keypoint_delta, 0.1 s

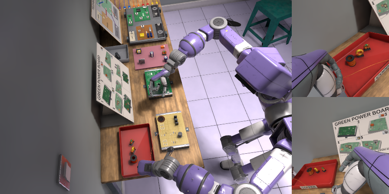R -21 1031 754, -4 64 -76, -100 0 6, 25, tips 15 19 124, 15 74 125, 6 43 74, -10 40 66. L -79 1126 396, 2 98 20, 99 0 -15, 0, tips 17 -42 106, 20 -51 108, 6 -45 63, -10 -43 56. Base. Camera 1197, -6 81 58, 100 8 0

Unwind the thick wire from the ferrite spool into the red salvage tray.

R500500500505500500496500500t501500500i500499500m500500499r500500500 L487495502499498514489498508t503488493i502511492m500500500r500500500 B500500500
